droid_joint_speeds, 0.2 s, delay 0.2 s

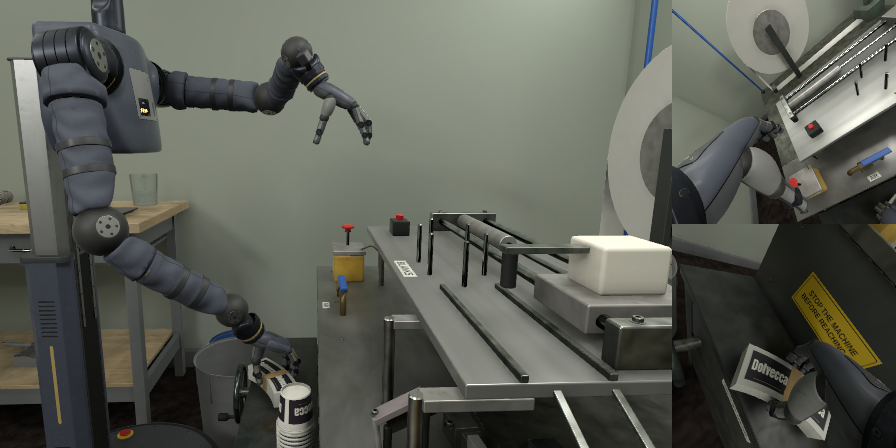R joints 8 15 -41 55 32 -17 -14, 428 -127 31, 0 0 -100, 84 54 0, 53, tips 16 14 125, 21 81 125, 4 82 125, -13 81 121, -28 80 109. L joints 85 6 -74 84 -133 94 -110, 595 -64 595, 0 0 -100, -100 0 0, 96, tips 15 12 123, 21 -106 124, 4 -106 125, -13 -107 122, -28 -104 102. Torso joints 841. Camera 531 -1147 588, 5 98 -18, 100 -5 0

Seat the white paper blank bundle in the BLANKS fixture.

[-0.29, 0.21, 0.32, 1.09, -0.24, -0.77, 0.22, 0.60, 0.000, 0.000, 0.000, 0.000, 0.000, 0.000, 0.000, 0.000, 0.000, 0.000, 0.000, 0.000, 0.000, 0.000, 0.000, -0.01, 0.00, 0.00, -0.01, 0.00, -0.01, -0.01, 0.00, 0.000, 0.000, 0.000, 0.000, 0.000, 0.000, 0.000, 0.000, 0.000, 0.000, 0.000, 0.000, 0.000, 0.000, 0.000, 0.002]
